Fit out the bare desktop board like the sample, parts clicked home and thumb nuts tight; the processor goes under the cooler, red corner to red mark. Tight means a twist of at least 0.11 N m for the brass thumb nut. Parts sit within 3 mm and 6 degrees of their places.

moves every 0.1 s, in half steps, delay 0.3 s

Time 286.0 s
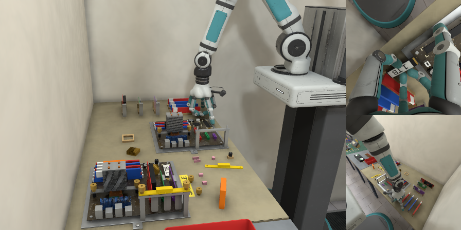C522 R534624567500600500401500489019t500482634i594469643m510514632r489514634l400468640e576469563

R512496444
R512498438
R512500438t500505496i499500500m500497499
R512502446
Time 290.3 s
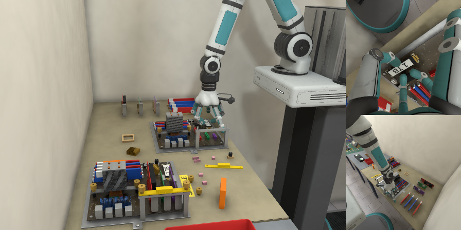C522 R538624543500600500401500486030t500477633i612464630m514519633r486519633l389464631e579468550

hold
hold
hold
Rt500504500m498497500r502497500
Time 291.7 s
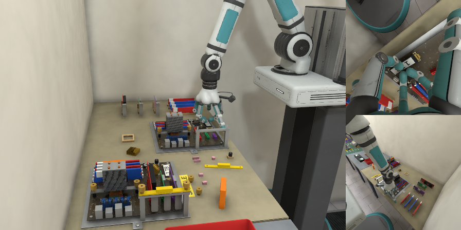C522 R538623544500600500401500486008t500490633i612464630m508511633r492510633l387463629e579467551

R502506502t500500499m496496500
R502510502t500503498i498501502m497498497r503498497l501500501
R502512502t500504497i496501504m497498496r504498496l503501503
R500512502i495501504l504501504
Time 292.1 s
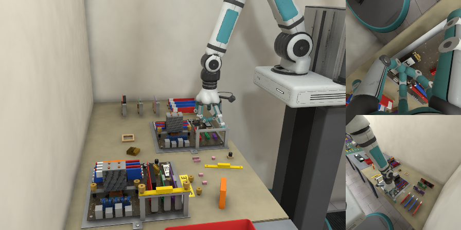C522 R539624544500600500401500486000t500494633i612464630m506506635r494506635l387463629e579468551

R502512502l504501504
R502516502t500512491m492493492r508493492
R502522502t500519482i501500500m487486484r513486484l503501502
R502522502t500523476i500501500m484483479r515483479l504501503
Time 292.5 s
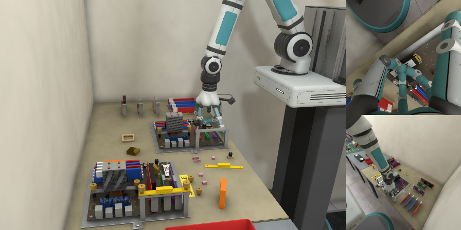C522 R538625544499600500401499486000t500494632i607465634m507505632r494505632l390464632e577469550

R504520502t500521478i498501501m485483481r515484481l504501503
Ri495502503l502501502
Ri494502504l501501501
Ri493502504
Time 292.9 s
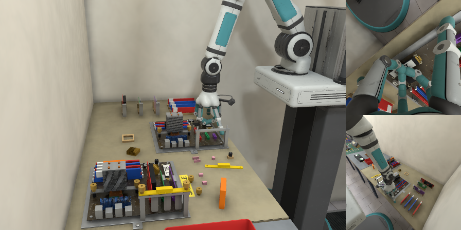C522 R538626544499600500401499486000t500497630i604466637m507505630r493504630l398466638e576469550

Rt500521479i493502504m485484482
Ri494502503l501500500
Ri495502503
Ri495501502l501500500
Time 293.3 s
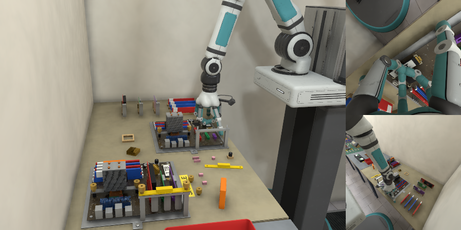C522 R538626544499600500401499486000t500497630i596469642m506504630r493504630l400468640e576469550

Rl504501502
Rl506502503
Rl506502503
Rl505502503
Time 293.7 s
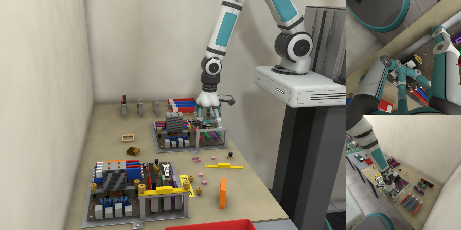C522 R538626544499600500401499486000t500497630i591470644m506505630r493504630l402468641e576469550

Rl505502502
R502506502
R502486502500500500500
R502470502
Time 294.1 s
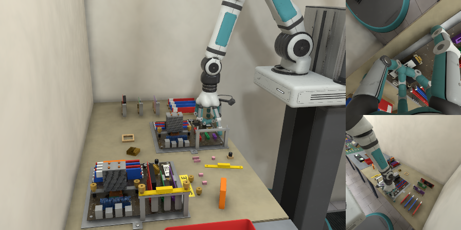C522 R538626544499600500401499486000t500497630i591470644m506505630r493504630l409471644e576469550

R502462502t500521477
R502462502m485483480
R500466502
R500478502
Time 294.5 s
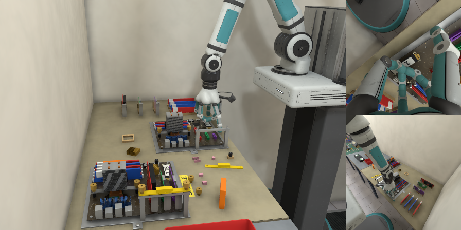C522 R539621544499600500401499486000t500497631i589471645m506505631r494504631l411471645e582466551

R500490502
hold
Rt500518480i494502503m487486483r514486483l505501502
Rt500514485i493503503m489489487r512489487l506502503
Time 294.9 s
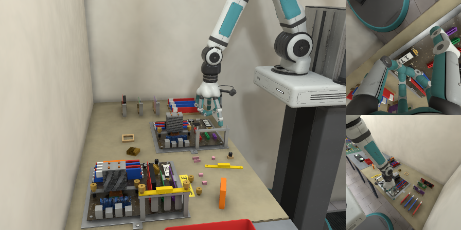C522 R539616544499600500401499486000t500497631i589471645m506505631r494504631l411471645e586464552

Rt500508491i496502502m494496494r507496494l504501502
Rt500490507i507498497m503508508r498508508l493498497
Rt500456520i516495491m522535520r478535520l486496493
Rt500425517i520493489m537556518r463556518l482494490
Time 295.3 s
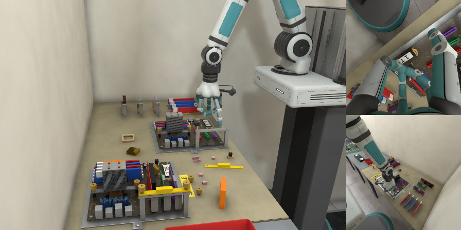C522 R538616544499600500401499486000t500496632i584473647m506505631r494505632l416473647e586464552

Rt500436508i518494488m537552508r463552508l479493486
Rt500463497i515495489
Rt500479495m515520494r485521494l491497492
Rt500488496r492511495l496499496
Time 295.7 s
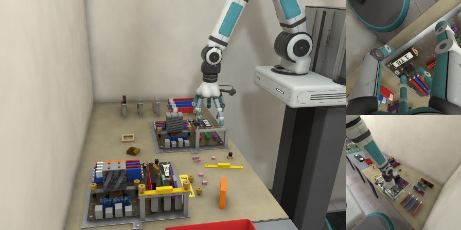C522 R538616544499600500401499486119t500429652i604466637m538554653r462554653l397467637e586464552

hold
R502496500t500507499m500499499r500499499
R502488500500498500500t500512500m497495500r503495500
R500478500500496500500t500513500m494492500r505492500
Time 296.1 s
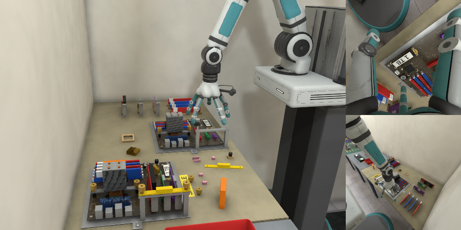C522 R538616544499600500401499486158t500409647i613463629m553573647r448573647l388464629e586464552

R498470500500496500500t500510499m494492499r506491499
R494462496500494500500m494492499r506492499
R490456492500492500500t500504500m495492500r506492500
R484454489500490500500t500504500m494492500r506492500
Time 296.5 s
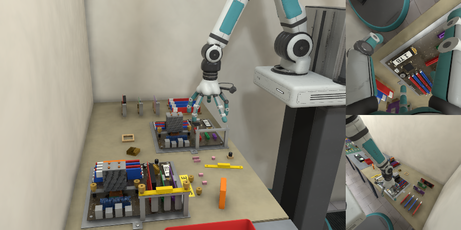C522 R538612544499600500401499484140t500424647i613463629m547564647r453564647l387464629e590462552

R477458483500488500500t500505500m494491500r506491500
R469462477500486500500t500506500m493491500r507491500
R463466471500484500500t500507500m493491500r507491500
R459472468498484500500t500508500m493491500r507491500
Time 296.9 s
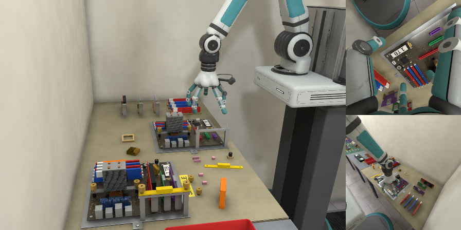C522 R534602541499600500403499476120t500430646i613463629m539554647r461554647l387464629e597460553

R455478466498482500500t500508500m493491500r507491500
R453482464500482500500t500508500m493491500r507491500
R451488464500480500500t500507500m493490500r507491500
R451492464500478500500t500509500m493490500r507490500
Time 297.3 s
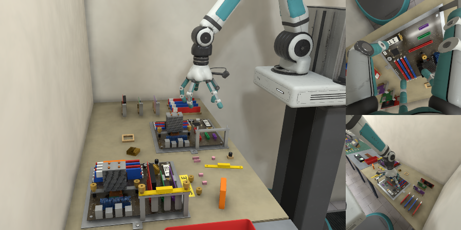C522 R525596533499600499407499464095t500440646i613463629m531544647r469543647l387464629e595461551

R451494462500480500500t500510500m493490500r507490500
R451496462500480502500t500511500m494491500r506491500
R453496464498478502500t500511500m497495500r503496500
R453498464498478500500t500511500m498497500r502497500
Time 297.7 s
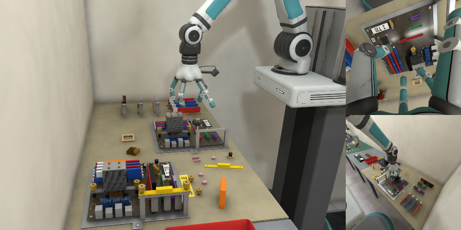C522 R513594525500600500414500450069t500451646i613463629m523532647r477532647l387464629e587464547

R451498464500478500500t500510500
R451498464500478500500t500508497i499500501m494492497r506491497l501500502
R453498462500478502500t500501500i500500499m499499500r500499500l500499500
R451498462498478502500t500501501m501501500
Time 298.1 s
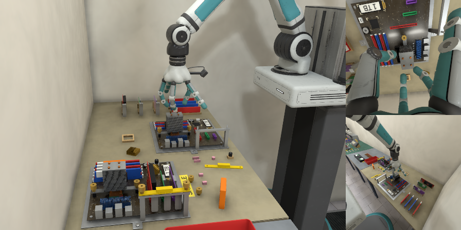C522 R502594516500600500423500436051t500465647i613463629m519527647r481527647l387464629e578469543

R451498464498478500500t500508498i499501501m497495498r503496498l502501502
R451500464500478500500t500501500i502499498m501502500r499502500l499500500
R453502462500478502500t500498501i502499498
R453504462500478502500i504499496
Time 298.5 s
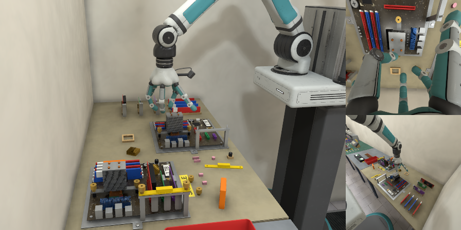C522 R491594507500600500436500423043t500470646i609464632m517524646r483524646l388463629e570475538

R453506464500480500500
R453510466498482500500
R453514466498482502500i502499498
R457520466500482502500
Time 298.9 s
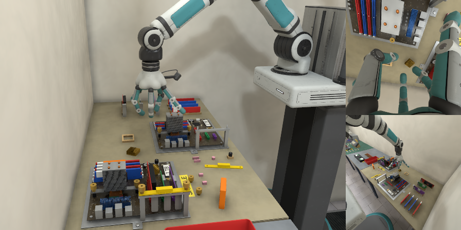C522 R480595498500600500449500414047t500468647i610464632m518526646r481526646l388464630e562484533

R461526469500484500500
R465532475498486500500i504499496
R471536481498488502500
R479540485500490502500
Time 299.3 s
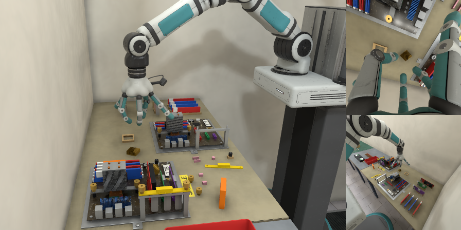C522 R469600491500600500462500408048t500468647i610464632m518526646r481526646l388464630e555495528

R486544489500490502500
R492542494500492500500
R496536498498494500500
R500530500498496502500
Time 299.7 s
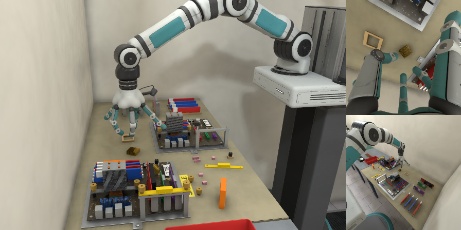C522 R464610487500600500470500405048t500468647i610464632m518526646r481526646l388464630e549505525

R500522502
R502512502
R502504502500500500500
hold
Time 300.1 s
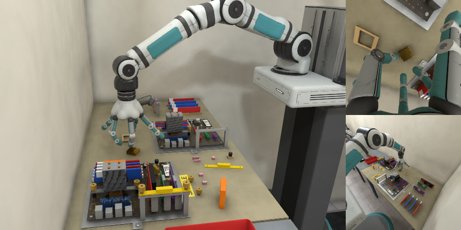C522 R463617486500600500473499404048t500468647i610464632m518526646r481526646l388464630e547509524

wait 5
R502496502
R502494502
hold
hold
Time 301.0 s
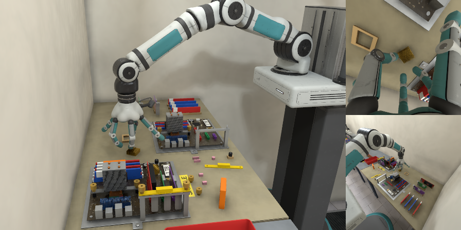C522 R463618486500600500473500404048t500468647i610464632m518526646r481526646l388464630e547510524

hold
R508504502500504500500
R514510501500508500500
R514514499500508500500
R512518500500506500500
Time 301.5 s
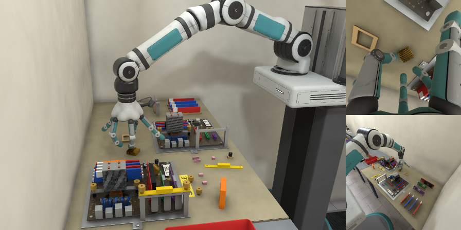C522 R463617486500600500472500404048t500468647i610464632m518526646r481526646l388464630e548509524

R510522500500506500500
R506520502
R504518502
R502514502
